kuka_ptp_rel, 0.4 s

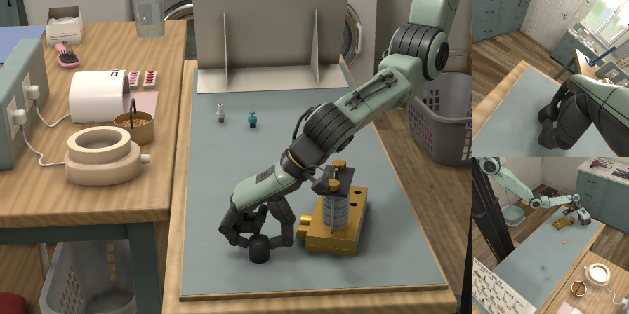R joints -35 31 59 -33 -73 65, 677 303 34, 0 0 -100, 91 -42 0, 20, tips 22 28 129, 23 80 131, 8 53 90, -13 49 80. Torso joints 793. Base. Camera 1059 1447 808, -26 -86 -44, -95 31 -3

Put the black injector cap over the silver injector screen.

PTP_REL {A1 -0.01, A2 -0.04, A3 0.40, A4 0.05, A5 -0.28, A6 -0.19}
GRIP(2.3)
SET_thumb({thumb_x 1.0, thumb_y 5.6, thumb_z -0.9})
SET_index({index_x 1.0, index_y -5.6, index_z -2.7})
SET_middle({middle_x -0.1, middle_y -0.2, middle_z -5.0})
SET_ring({ring_x -0.1, ring_y -0.1, ring_z -5.0})
